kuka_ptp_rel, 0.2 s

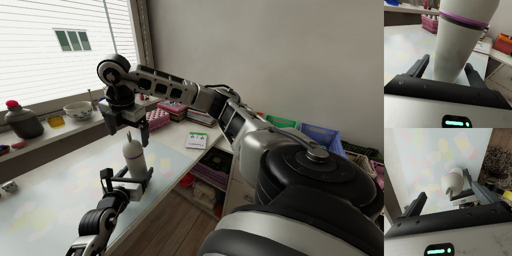R joints 83 52 -64 102 -100 105 119, 478 -265 214, 19 -4 -98, -94 -30 -17, 110. L joints 29 -13 -52 70 -148 21 -17, 475 -266 64, 49 -85 -20, -87 -50 0, 86. Torso joints 326. Camera 92 -74 473, 50 -70 -51, -82 -58 0

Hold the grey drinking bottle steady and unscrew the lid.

R: PTP_REL {A1 5.12, A2 -0.91, A3 -6.64, A4 -4.63, A5 5.80, A6 -0.12, A7 16.42}
L: PTP_REL {A1 1.45, A2 -1.04, A3 -0.95, A4 -3.68, A5 1.61, A6 -2.22, A7 -0.72}
SET_torso({t1 4.3})
